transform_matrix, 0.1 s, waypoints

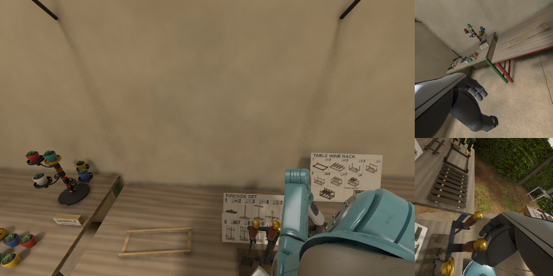R 128 -568 1081, 19 4 -98, -97 -17 -19, 35, tips 15 22 124, 22 72 126, 4 71 125. L 95 419 983, 0 0 -100, -100 0 0, 49, tips 15 -15 124, 21 -79 126, 4 -79 125. Base. Head -41 33. Camera 80 -58 1705, 64 -55 -54, -65 -76 0
right matrix: 0.175 -0.967 0.185 0.128 -0.985 -0.171 0.037 -0.568 -0.004 -0.189 -0.982 1.081; gripper: 0.035; thumb: 0.015 0.022 0.124; index: 0.022 0.072 0.126; middle: 0.004 0.071 0.125
left matrix: 0.003 -1.000 0.001 0.095 -1.000 -0.003 -0.004 0.419 0.004 -0.001 -1.000 0.983; gripper: 0.049; thumb: 0.015 -0.015 0.124; index: 0.021 -0.079 0.126; middle: 0.004 -0.079 0.125
base: 0.000 0.000 0.000
head: -0.707 0.568

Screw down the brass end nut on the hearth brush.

right matrix: 0.768 -0.630 0.120 0.129 -0.641 -0.752 0.153 -0.567 -0.006 -0.195 -0.981 1.085; thumb: 0.014 0.022 0.124
left matrix: 0.004 -1.000 0.001 0.095 -1.000 -0.004 -0.003 0.420 0.003 -0.001 -1.000 0.982; thumb: 0.015 -0.014 0.124
head: -0.694 0.568
